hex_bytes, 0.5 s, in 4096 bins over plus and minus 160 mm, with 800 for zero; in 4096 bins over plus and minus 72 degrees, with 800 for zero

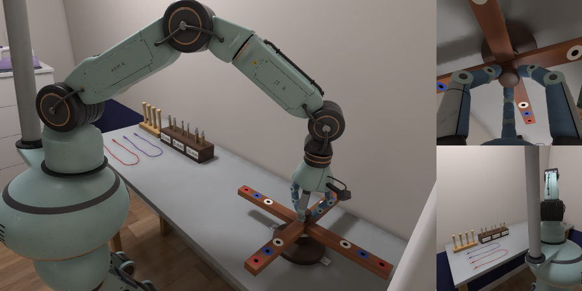R 237 464 565, 0 100 1, -100 0 5, 29, tips 0 -22 146, 18 12 146, -21 11 147. Base. Camera 575, 1 44 90, 100 -3 0

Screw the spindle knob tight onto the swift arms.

8037FD7FE7FC7FF633BC18007C48018418228087C781F802800800800
